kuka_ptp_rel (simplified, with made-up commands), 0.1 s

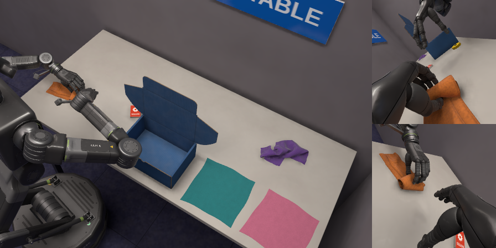R joints 68 38 -78 134 41 -68 48, 355 -4 923, 9 10 -99, 67 73 14, 96, tips 15 -12 123, 21 106 124, 4 107 125, -13 107 122, -28 104 102. L joints 24 57 -39 101 126 -50 -81, 393 167 836, 9 -52 -85, -15 83 -53, 31, tips 15 -24 124, 21 -70 125, 4 -69 125, -13 -69 122, -28 -72 109. Torso joints 284. Base. Camera -155 -1068 2297, 45 39 -81, 69 -72 4

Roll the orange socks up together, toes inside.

L: PTP_REL {A1 0.64, A2 0.73, A3 -0.59, A4 0.77, A5 -1.35, A6 0.39, A7 1.75}
L: GRIP(39.0)
L: SET_thumb({thumb_x 0.0, thumb_y 1.3, thumb_z 0.0})
L: SET_index({index_x 0.0, index_y -1.3, index_z 0.0})
L: SET_middle({middle_x 0.0, middle_y -1.7, middle_z 0.0})
L: SET_ring({ring_x 0.0, ring_y -1.6, ring_z 0.0})
L: SET_little({little_x 0.0, little_y -1.7, little_z 0.0})
